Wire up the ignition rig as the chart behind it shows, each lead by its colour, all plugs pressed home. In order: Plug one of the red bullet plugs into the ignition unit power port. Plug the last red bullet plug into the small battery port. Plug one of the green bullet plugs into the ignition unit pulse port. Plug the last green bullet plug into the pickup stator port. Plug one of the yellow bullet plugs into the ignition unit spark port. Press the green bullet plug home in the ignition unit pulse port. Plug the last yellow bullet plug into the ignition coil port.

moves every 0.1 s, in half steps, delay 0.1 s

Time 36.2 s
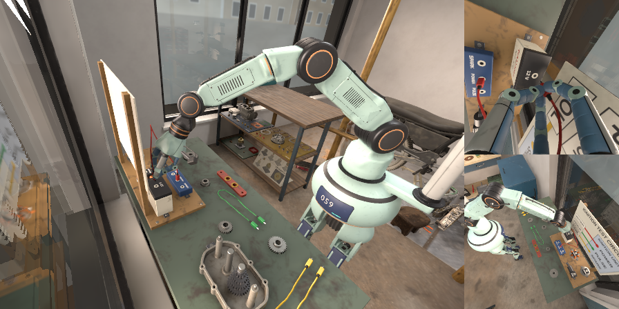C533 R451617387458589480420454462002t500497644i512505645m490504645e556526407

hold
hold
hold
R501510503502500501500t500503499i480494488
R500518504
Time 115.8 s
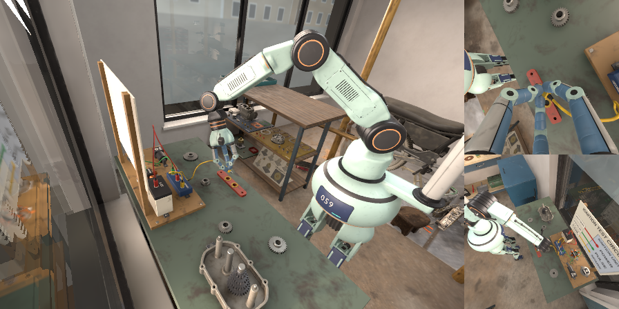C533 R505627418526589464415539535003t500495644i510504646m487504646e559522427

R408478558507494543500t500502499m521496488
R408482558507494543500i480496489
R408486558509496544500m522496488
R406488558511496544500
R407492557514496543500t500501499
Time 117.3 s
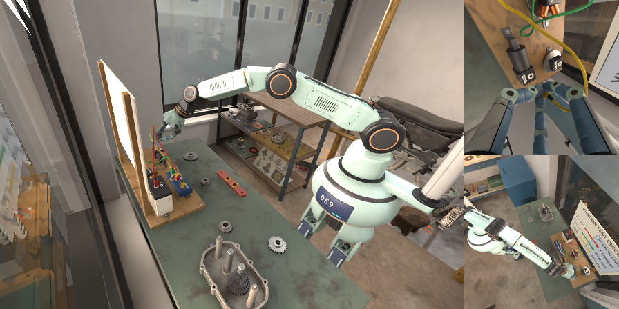C533 R430628461438578493422440516003t500495644i510504645m488504646e548549442

R493518500t499500500
R498508499501500503500
hold
hold
R500512500499500502500
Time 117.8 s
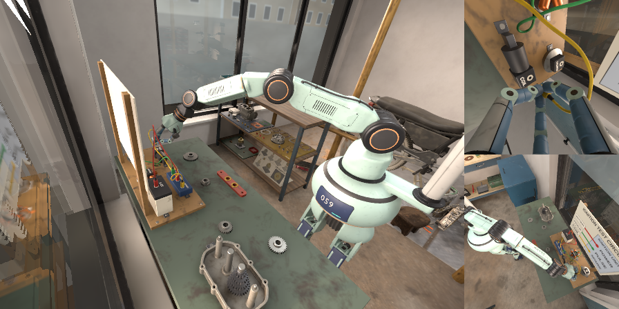C533 R428631462436577494423438516003t500495644i510504645m488505646e547554442

R500522500498500503500
R499524502
R499520502
R500514500
R501510498
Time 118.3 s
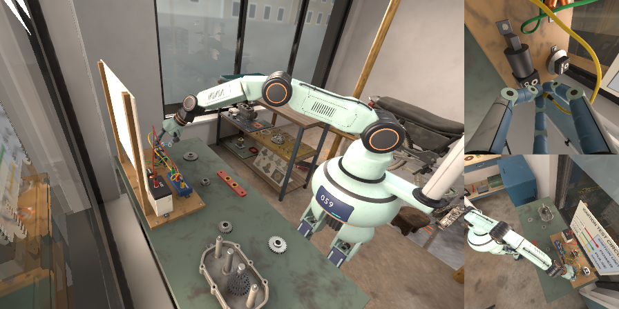C533 R428636462435576493424437516003t500495644i510504645m488505646e546556442

R501510498
R500510500
hold
R498506499m523495487
hold
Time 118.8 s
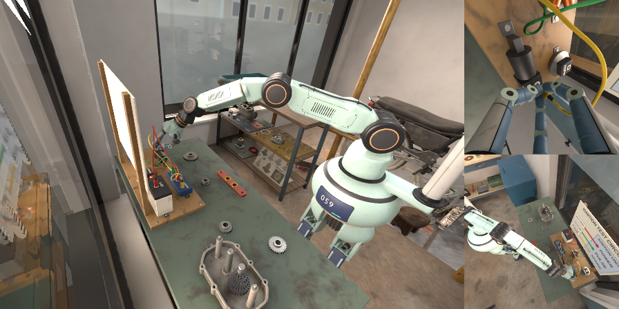C533 R428638462435576493425436516003t500495644i510504645m488505645e546557442

R500504500
hold
hold
R498508499500506500500i477496486m524495486
R499512497500512500500t500501500i476496486m525494485
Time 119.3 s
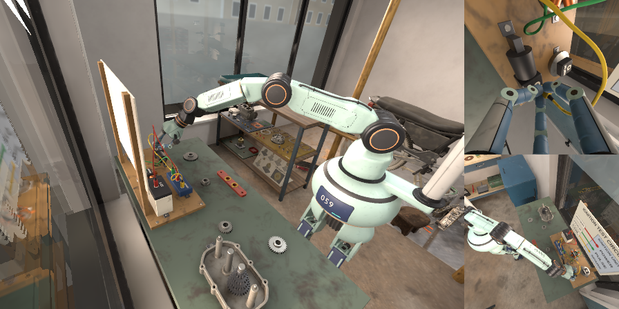C533 R428638462435576494425436517003t500495644i510504645m488505645e546558442

R502512497501514498500i476495485m525494484
R501514498501512498500
R500514500500498500500
R500512500498486499500m526494484
R499512502499488497500i476495485
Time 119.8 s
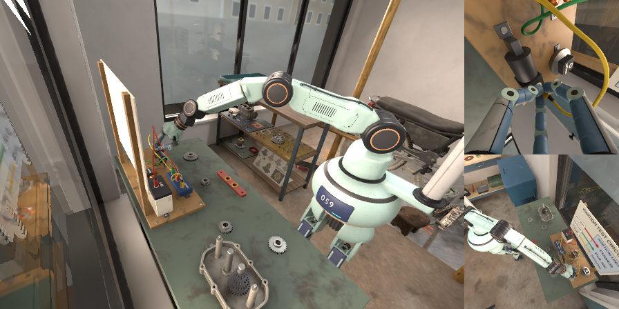C533 R428639462434575497426436520003t500496644i510505645m488505645e546556441

hold
hold
R498504499i481496490m520495489
R497498501i493499497m507498497
R497498501t500499500i501501500m499501500
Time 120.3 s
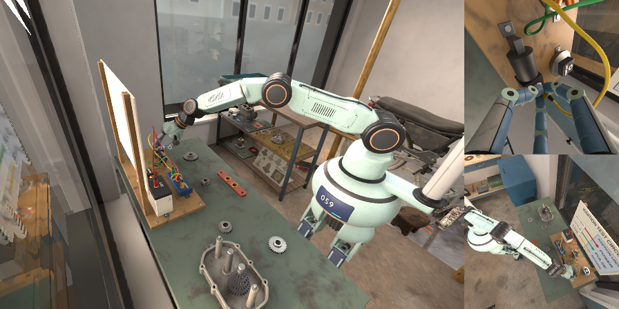C533 R428639462435576495425436518003t500496644i510505645m488505645e546557442

R500496500t500497500i503502500m498502500
R497490501508498498500t500495500i504502500m497503500
R495486501517496494500
R490484501518496492500
R488486500518498492500t500494501m501500500
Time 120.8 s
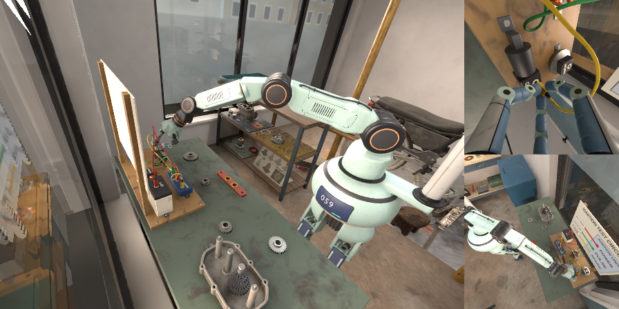C533 R427637462437578500423437511013t500491644i514507646m484508646e546557441

R491492499512498495500t500494501i500501500
Rt500494501
R499500502t500497501
Rt500496502i497499501m503499501
hold
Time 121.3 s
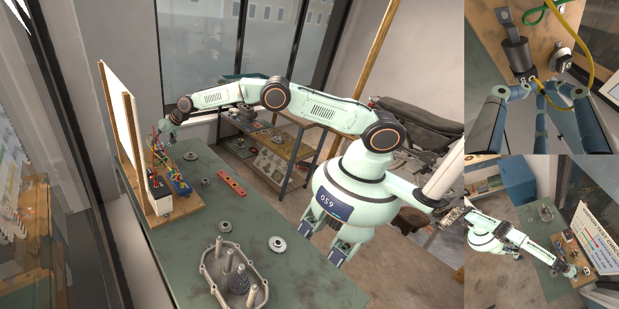C533 R426635462439579504421439506017t500483645i514508646m485508646e545559439

R500500500i497498501m504499501
Ri496497500m505498500
Ri495497500m505497500
Ri495497500m501499500
Rt500507497i492496495m508495495
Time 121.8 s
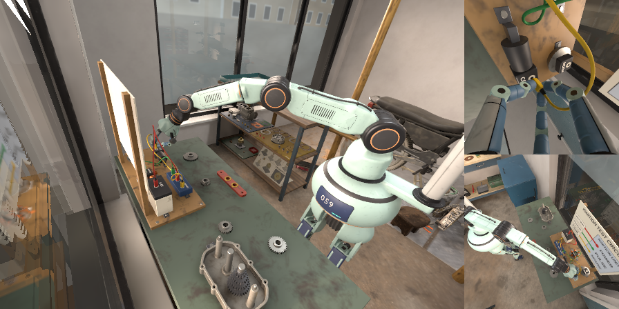C533 R426635462439579504421439506013t500481647i511506648m489506648e545559439

hold
hold
Rm508496496
Rt500504499
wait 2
R502502501
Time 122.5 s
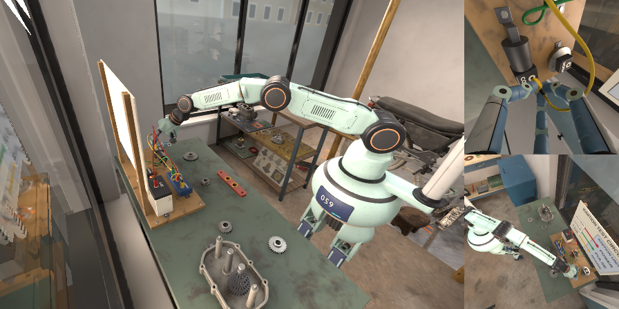C533 R426635462439579504421439506008t500485646i508505646m490506647e545559439

R502504501
R502506501
R501508498
R503512499
R503516499
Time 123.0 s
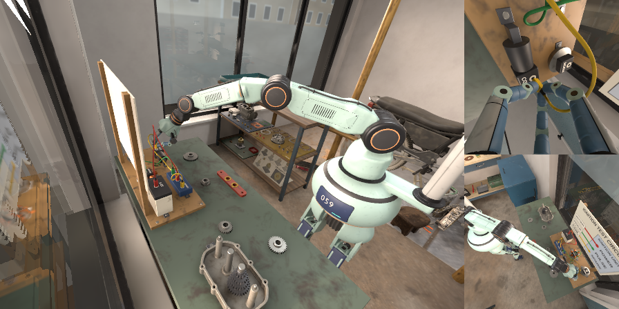C533 R426635462439579504421439506008t500486646i508506646m491507647e545559439

R504520500i494495497
R505522499
R505522499
R505522499
hold
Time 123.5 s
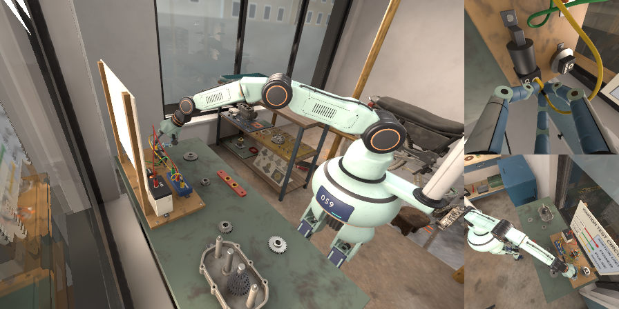C533 R427637462438578504422438506009t500487645i509508646m491509647e545557439

R504516500
R503516499
R500514500
hold
hold
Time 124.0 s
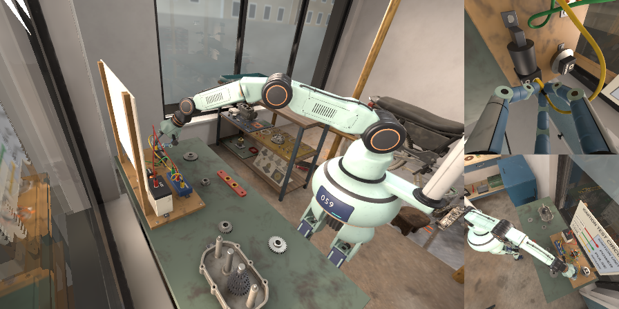C533 R427637462438578504422438506008t500488645i509508646m491509647e545557439

R500506500
R497498501
R497496501t500499500i497496498m504495497
Rt500497501i502500500m498499499
Rt500496501i506503500m494502500
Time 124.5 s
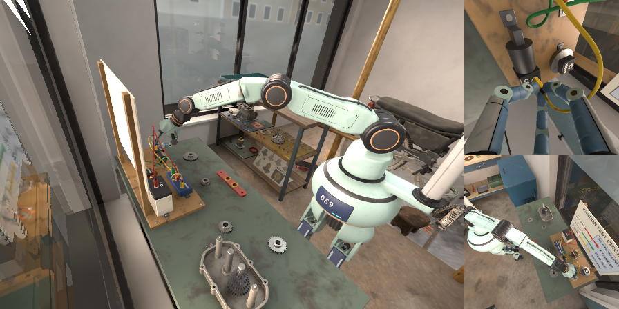C533 R427636462439579504421439506008t500486645i509505646m491506646e545558439

Rm494503500
Rt500498501i505503501m495503501
Rm497501501
R500498500m499500500
R500496500
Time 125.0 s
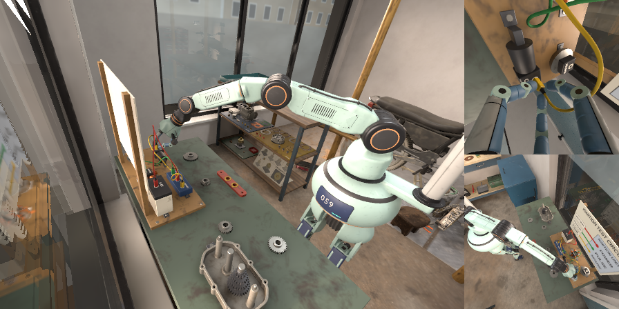C533 R427636462439579504421439506019t500483646i515509647m485509647e545558439

R503496499
R504494500
R509490501
R514486499t500498500i501501500m498501500
R522474499
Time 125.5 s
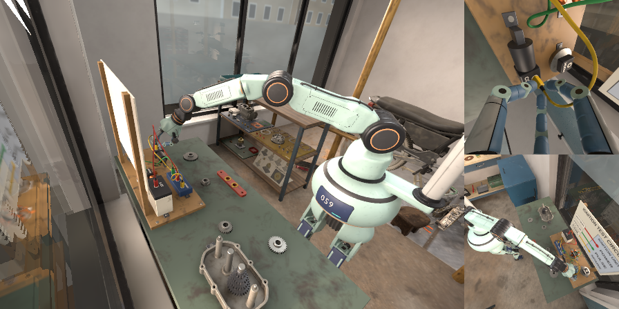C533 R428634462439579504421439506019t500483647i516509647m485509646e546555439

R527460502
R530436515
R530416532
R527412537
R523426532
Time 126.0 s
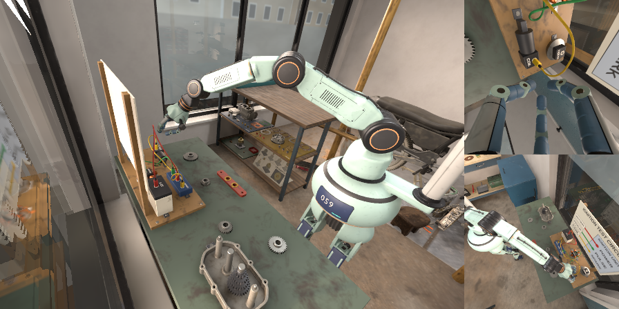C533 R436618467439579504421438506023t500481647i516510647m483510646e551539439

R516448521
R512468512
R507486504
R502496501
hold
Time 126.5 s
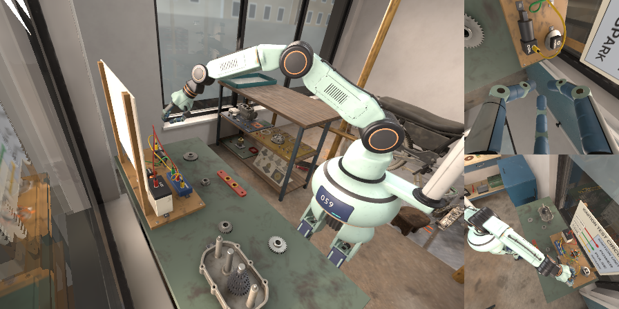C533 R439607471439579504421439506023t500481647i516510647m483510646e556531441

hold
hold
hold
hold
hold
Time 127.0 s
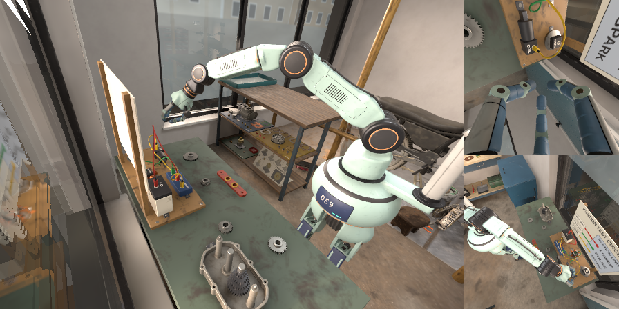C533 R439607471439579504421439506023t500481647i516510647m483510646e556531441

hold
hold
hold
hold
hold
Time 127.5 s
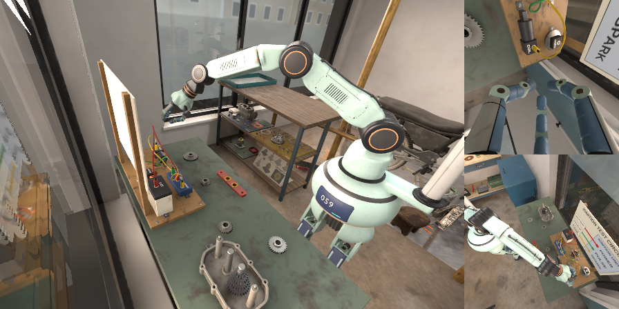C533 R439607471439579504421439506023t500481647i516510647m483510646e556531441

done
